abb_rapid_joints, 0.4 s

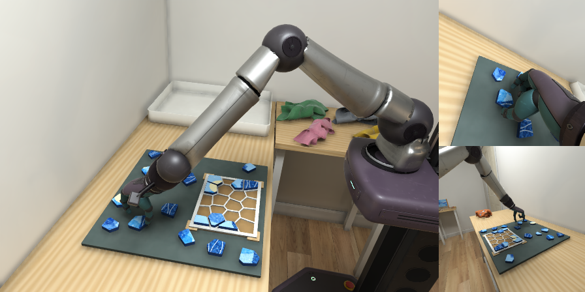R joints -8 64 22 74 96 -39 -81, 693 172 48, 1 -2 -100, 94 -34 2, 34, tips 15 13 125, 15 80 125, 6 43 74, -10 40 66, -21 39 59. Torso joints 723. Base. Camera 401 736 659, 12 -84 -53, -98 -18 5
MoveAbsJ [-7.6,63.9,22.4,74.0,96.4,-39.3,-80.5], vmax, fine, tool0;
g_MoveTo 34.1;
Set_thumb [14.7,12.7,124.6];
Set_index [14.8,80.2,125.5];
Set_middle [5.9,43.3,73.9];
Set_ring [-10.2,40.5,65.7];
Set_little [-21.1,38.8,59.2];
Set_torso [723.2];
Set_base [0.0,0.0,0.0];

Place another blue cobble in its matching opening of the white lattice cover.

MoveAbsJ [-8.0,64.6,21.7,74.2,94.9,-38.3,-78.9], vmax, fine, tool0;
g_MoveTo 34.2;
Set_thumb [14.9,12.2,124.7];
Set_index [14.7,80.1,125.5];
Set_middle [5.9,43.3,74.1];
Set_ring [-10.3,40.4,65.4];
Set_little [-20.7,38.8,59.4];
Set_base [-0.2,-0.2,0.0];
